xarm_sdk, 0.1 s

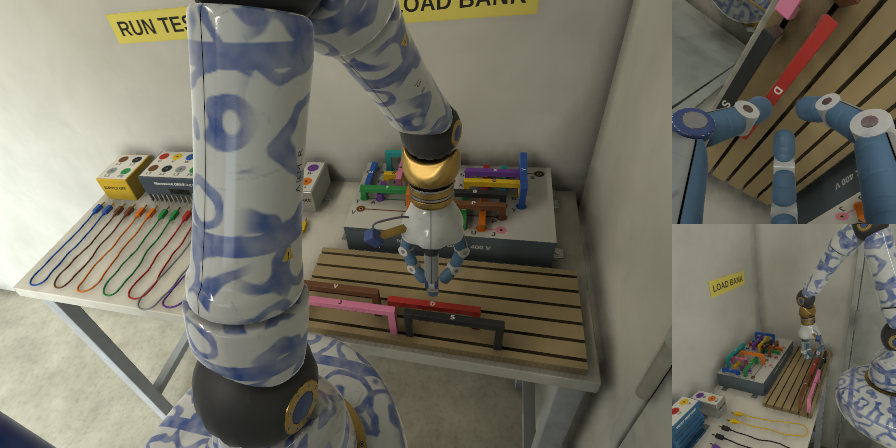R 353 -120 93, -13 -1 -99, 99 9 -13, 22, tips 0 -19 147, 16 9 146, -16 10 146. Base. Camera -96 -185 645, 68 31 -67, 27 -95 -17
arm.set_servo_cartesian([353.4, -120.1, 93.0, -172.3, -0.2, 94.9])
arm.set_gripper_position(130)
arm.move_thumb(0.0, -18.9, 146.6)
arm.move_index(16.4, 9.4, 146.5)
arm.move_middle(-16.2, 9.5, 146.3)
base.move(0.0, 0.0, 0.0)

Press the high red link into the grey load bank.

arm.set_servo_cartesian([345.6, -121.8, 82.8, -171.4, 0.5, 89.9])
arm.move_thumb(0.0, -19.0, 146.7)
arm.move_index(16.7, 9.6, 146.6)
arm.move_middle(-16.2, 10.0, 146.6)
base.move(-0.1, 0.1, 0.0)
